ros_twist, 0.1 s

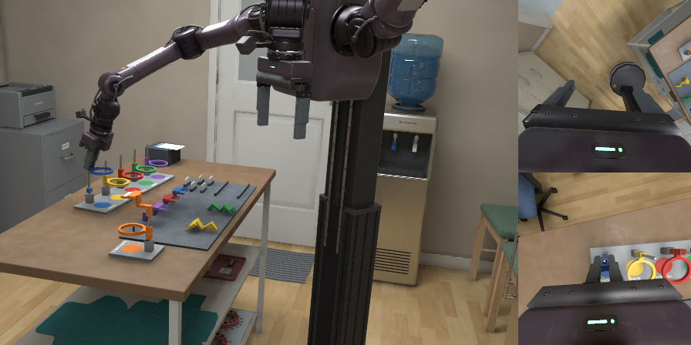R 516 -572 142, 22 -26 -94, -78 -62 -1, 13. L 424 374 459, 0 0 -100, 0 -100 0, 110. Base. Camera 1001 1205 661, -52 -81 -28, -85 53 5

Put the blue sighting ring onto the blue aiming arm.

right_twist: {linear: {x: -0.001, y: 0.004, z: -0.119}, angular: {x: -0.04, y: 0.02, z: 0.00}}
right_gripper: {position: 0.000}
left_twist: {linear: {x: 0.000, y: 0.000, z: 0.000}, angular: {x: 0.00, y: 0.00, z: 0.00}}
left_gripper: {position: 0.110}
cmd_vel: {linear: {x: 0.000, y: 0.000}, angular: {z: 0.00}}
